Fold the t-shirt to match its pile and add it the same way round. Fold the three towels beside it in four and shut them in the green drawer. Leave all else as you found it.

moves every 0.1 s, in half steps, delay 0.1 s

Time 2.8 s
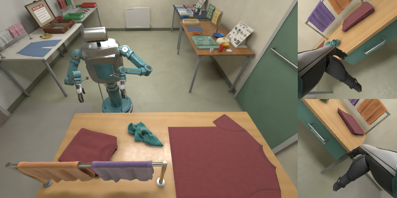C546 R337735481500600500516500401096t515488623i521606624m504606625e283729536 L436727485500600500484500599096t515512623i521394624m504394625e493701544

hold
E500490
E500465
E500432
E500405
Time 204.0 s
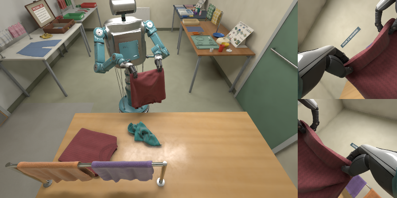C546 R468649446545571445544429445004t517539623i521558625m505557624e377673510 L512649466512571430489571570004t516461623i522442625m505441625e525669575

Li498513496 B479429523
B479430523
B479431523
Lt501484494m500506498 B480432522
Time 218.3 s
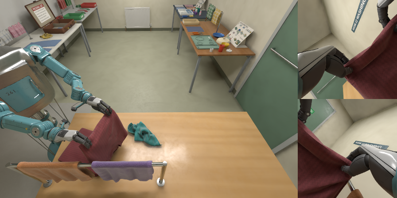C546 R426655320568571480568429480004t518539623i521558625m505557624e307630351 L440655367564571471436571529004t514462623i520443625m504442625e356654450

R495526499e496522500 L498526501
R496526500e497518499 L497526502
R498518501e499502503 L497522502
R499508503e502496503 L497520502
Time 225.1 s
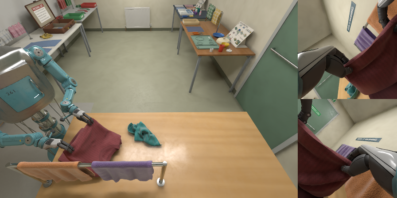C546 R383697331570569481566427482004t518539623i521558625m505557624e261684345 L397697378566569468438573530004t514462623i520443625m504442625e329685471

R476520507501498497500 L474520508499500498500
R476520507499498498500 L476520507
R476522507499498498500 L476522507501502497500
R476522507499496498500 L478522506
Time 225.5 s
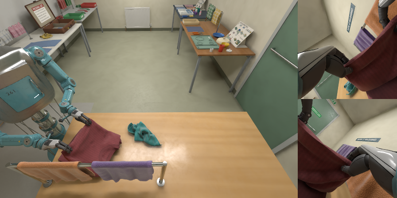C546 R377702333571568481566426484004t518539623i521558625m505557624e255687348 L391702380566568468439574530004t514462623i520443625m504442625e324688474

R478520506 L476522507499500498500
R478520506 L478522506
R478522506500498500500 L478522506499500498500
R478522506501498497500 L478520506
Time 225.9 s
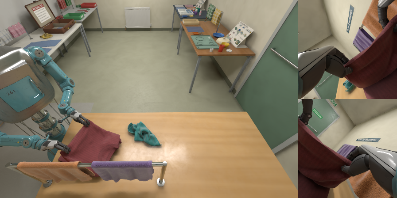C546 R372706335572567483565426485004t518539623i521558625m505557624e250689351 L387706382567566467440575529004t514461623i520443625m504442625e320689475

R478524506501498497500 L478522506e493504511
R479524507 L478524506499502498500
R480522505499498498500 L479524507
R478524506 L478524506
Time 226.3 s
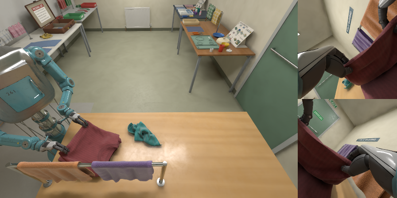C546 R368711336573566484565425486004t518539623i521558625m505557624e247691354 L382711383568566466441575530004t514461623i520443625m504442625e319690477

R477524504 L480524505
R480524505499498498500 L480524505499498498500
R480524505 L481524506
R480524505 L478524506499500498500
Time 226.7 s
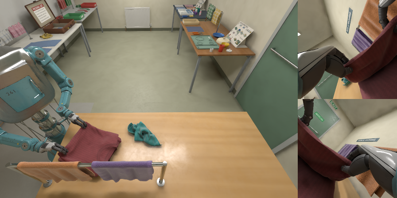C546 R363716337574565484564424487004t518539623i521558625m505557624e242692360 L377717384568565467442576529004t514461623i520443625m504442625e315691478

R478524506500498500500 L478524506
R480524505499498498500 L480524505499500498500
R480524505 L480524505
R481524506 L480524505
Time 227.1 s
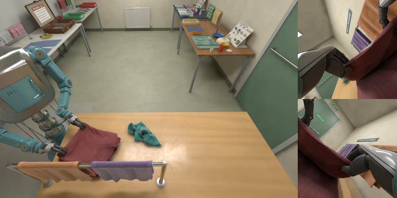C546 R359721338575564485563424488004t518539623i521558625m505557624e240693363 L373721385569564466443577529004t514461623i520443625m504442625e313692478

R479524507 L481524506
R480524505 L481524506
R481524506 L481524506
R481522506e497500523 L481522506
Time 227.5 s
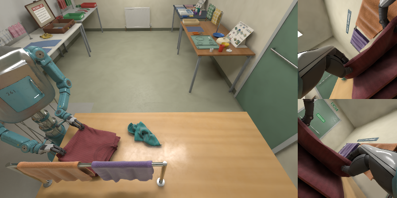C546 R355726339575564485563423488004t518539623i521558625m505557624e238694367 L369726386569564466443577529004t514461623i520443625m504442625e311692478

R482520505e496500521 L482520505
R487516505 L486516503
R491510500 L490510503
R496504500 L496504500
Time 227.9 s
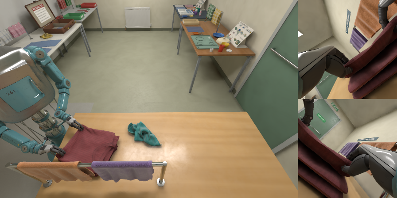C546 R352730340575564485563423488004t518539623i521558625m505557624e237694371 L366730387569564466443577529004t514461623i520443625m504442625e309692478

R498502501 L498502501
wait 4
R498500501
hold
hold
hold
